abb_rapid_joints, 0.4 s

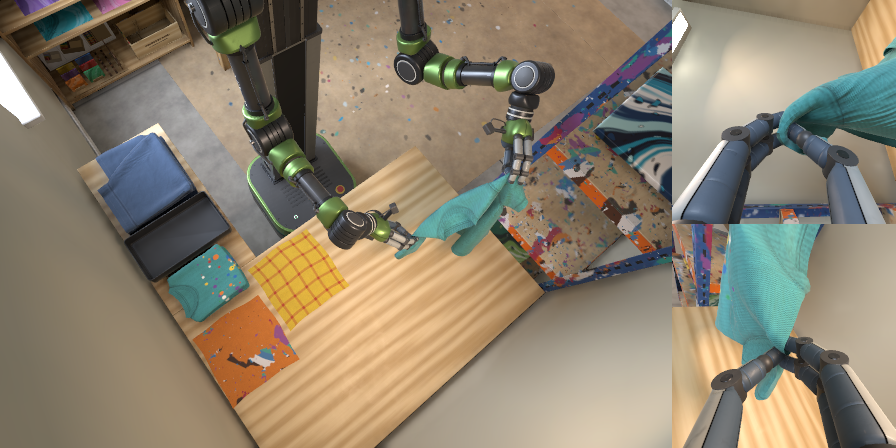R joints -2 11 91 47 -94 -1, 628 -41 315, 66 62 -43, 73 -40 56, 0, tips 0 -7 145, 12 4 147, -12 0 146. L joints 14 17 114 37 -99 -37, 664 179 539, 75 -65 -7, -7 3 -100, 0, tips 0 8 145, 12 -3 148, -12 -1 147. Torso joints 836. Base. Camera 709 -445 1399, -20 22 -95, 57 82 7
T_ROB_R: MoveAbsJ [-1.7,10.5,91.0,46.8,-94.3,-0.5], vmax, fine, tool0;
T_ROB_R: g_MoveTo 0.0;
T_ROB_R: Set_thumb [0.0,-6.9,145.2];
T_ROB_R: Set_index [11.5,3.9,147.3];
T_ROB_R: Set_middle [-11.5,0.4,146.1];
T_ROB_L: MoveAbsJ [13.7,17.0,113.7,37.0,-98.7,-37.5], vmax, fine, tool0;
T_ROB_L: g_MoveTo 0.0;
T_ROB_L: Set_thumb [0.0,8.4,145.4];
T_ROB_L: Set_index [11.5,-3.2,148.0];
T_ROB_L: Set_middle [-11.5,-1.0,146.5];
Set_torso [835.6];
Set_base [0.0,0.0,0.0];

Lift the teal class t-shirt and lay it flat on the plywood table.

T_ROB_R: MoveAbsJ [-3.4,8.9,103.4,35.0,-94.6,2.7], vmax, fine, tool0;
T_ROB_R: Set_thumb [0.0,19.1,129.6];
T_ROB_R: Set_index [11.5,-19.0,134.8];
T_ROB_R: Set_middle [-11.5,-17.9,134.6];
T_ROB_L: MoveAbsJ [14.0,14.6,116.8,30.8,-97.5,-31.9], vmax, fine, tool0;
T_ROB_L: Set_thumb [0.0,-18.9,129.3];
T_ROB_L: Set_index [11.5,20.6,134.9];
T_ROB_L: Set_middle [-11.5,19.0,135.3];
Set_base [0.1,-0.1,0.0];
